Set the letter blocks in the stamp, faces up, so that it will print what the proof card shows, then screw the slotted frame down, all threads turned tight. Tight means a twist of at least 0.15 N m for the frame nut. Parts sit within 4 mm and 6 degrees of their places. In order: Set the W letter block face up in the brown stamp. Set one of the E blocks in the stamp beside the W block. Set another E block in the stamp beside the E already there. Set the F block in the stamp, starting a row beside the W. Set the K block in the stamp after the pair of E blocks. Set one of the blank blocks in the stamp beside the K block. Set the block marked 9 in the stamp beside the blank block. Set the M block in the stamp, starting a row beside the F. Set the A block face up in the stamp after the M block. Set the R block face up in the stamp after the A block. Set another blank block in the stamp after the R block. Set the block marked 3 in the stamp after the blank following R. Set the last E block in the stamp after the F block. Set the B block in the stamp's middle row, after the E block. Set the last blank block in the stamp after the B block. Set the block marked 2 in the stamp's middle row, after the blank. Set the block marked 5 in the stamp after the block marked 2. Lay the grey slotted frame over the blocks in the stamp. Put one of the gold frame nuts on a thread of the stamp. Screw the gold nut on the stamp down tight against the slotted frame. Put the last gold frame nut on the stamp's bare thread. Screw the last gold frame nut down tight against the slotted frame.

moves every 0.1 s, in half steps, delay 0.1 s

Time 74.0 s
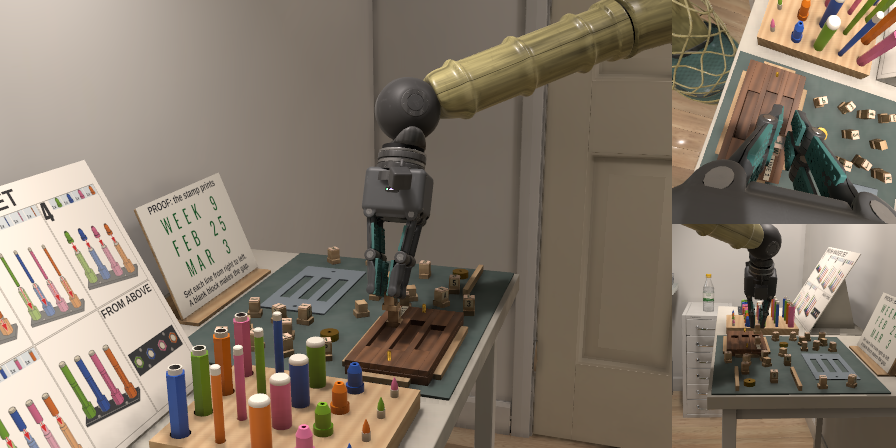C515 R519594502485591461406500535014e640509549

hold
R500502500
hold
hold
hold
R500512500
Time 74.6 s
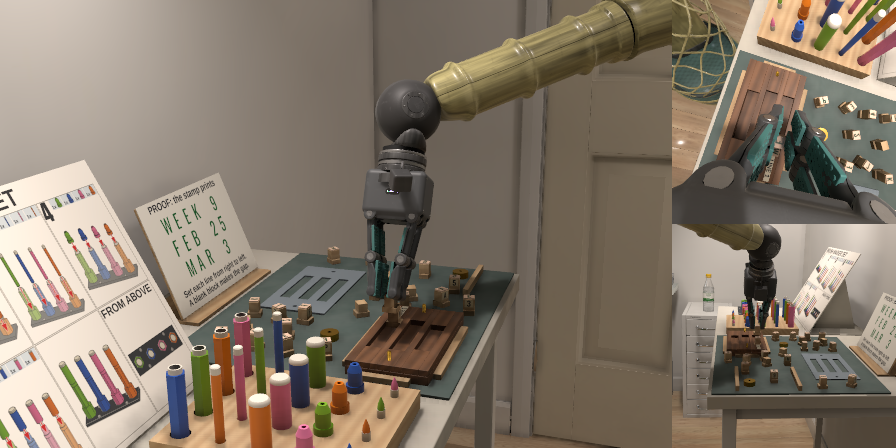C515 R519595502485591460406500535014e640509549

R500526500499500497500
R498528499
R498520499
R502512501e501512503
R503508503e503514503
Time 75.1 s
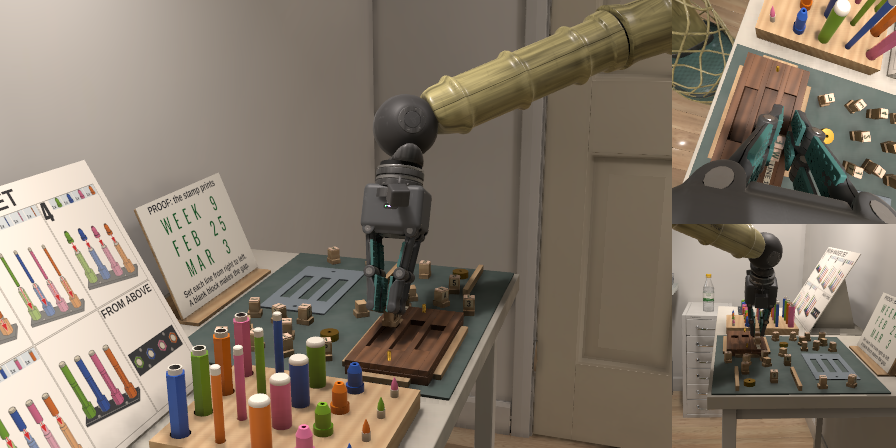C515 R518600502486591460406501535014e639512549

R500508504e501510503
R499506502500500500503e500500500
R501504498
hold
hold
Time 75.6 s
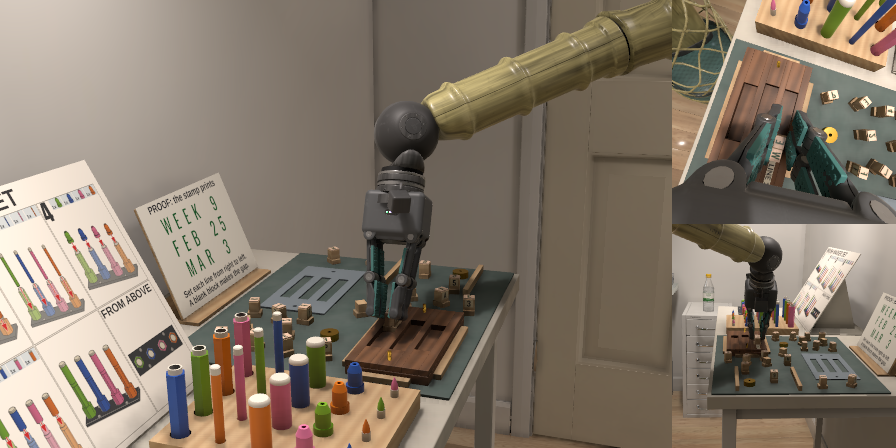C515 R519602502486590460406501535017e639513550

hold
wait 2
R500476500
R496454499500502500507
R481452499502510501500e496474494
R460468498500524500500e484478492
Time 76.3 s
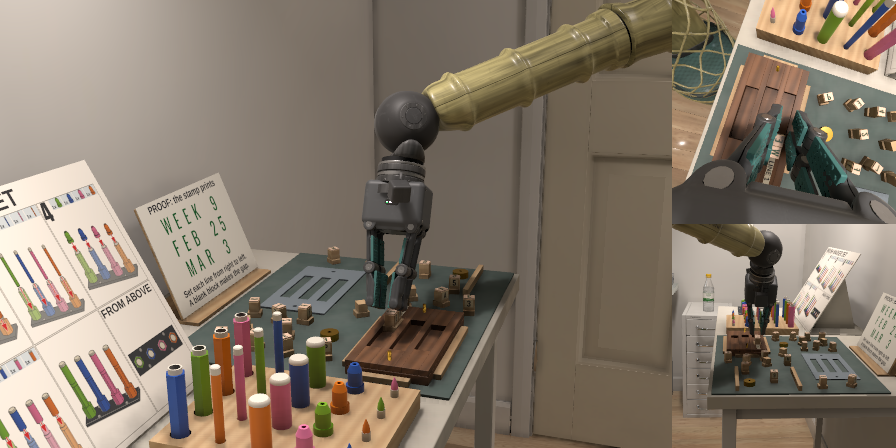C515 R519597502485590460407501536021e640510549

R430484499500542500500e459474484
R406494498500556500500
R389500498500568500500
R379500498502574501500e402438449
R376500499502578501500e390430434
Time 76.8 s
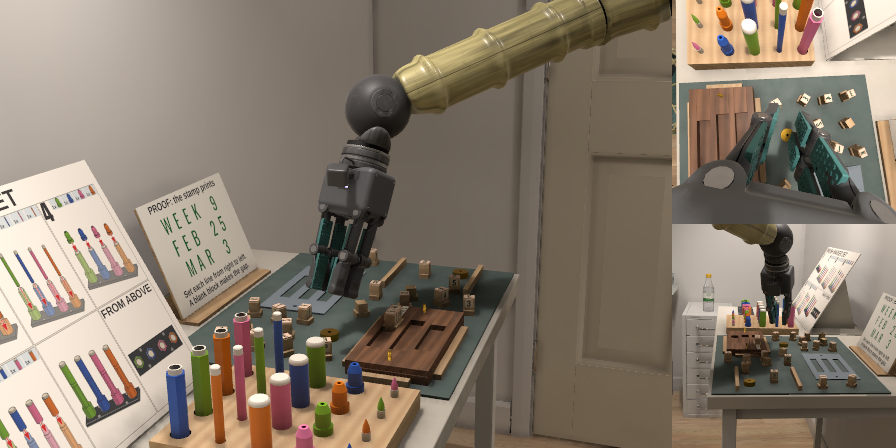C515 R498592502471591470430501571024e626501543

R376500499502578501500e381420413
R386500501502572501500e383426403
R400502502503564503500e392440403
R428516502503550503500
R452530501502534501500
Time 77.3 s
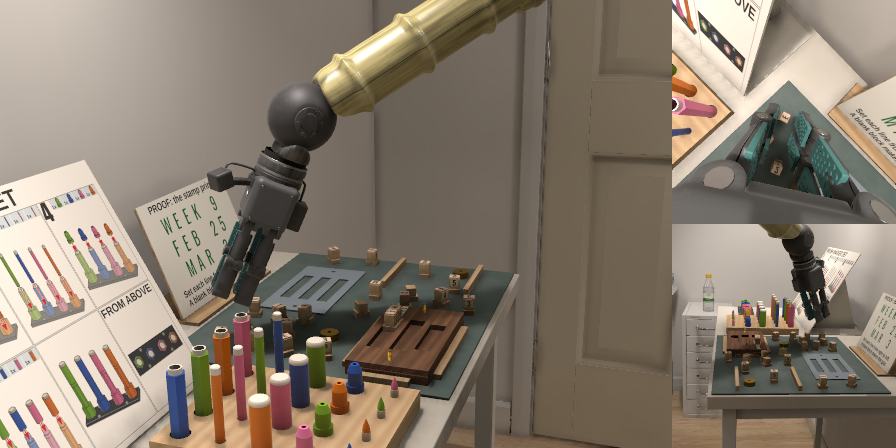C515 R467593502458591495490501599024e596484522

R476528501502518501500
R491514501
R500504500
R502500501500500500500
R500502500
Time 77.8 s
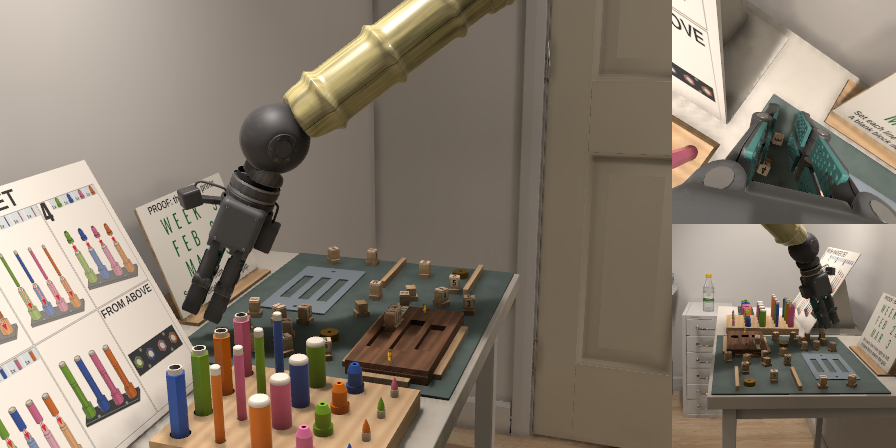C515 R460598502458591503506500600024e586483513

hold
hold
hold
R501520498500498500500
R501538498500496500500
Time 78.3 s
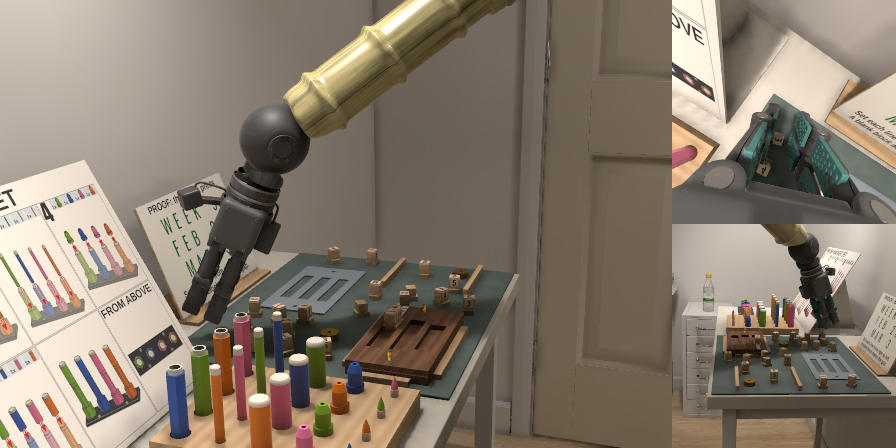C515 R460598502458591502505500600024e586483513

R500534500
R500518500500500500488
R501506498
hold
hold
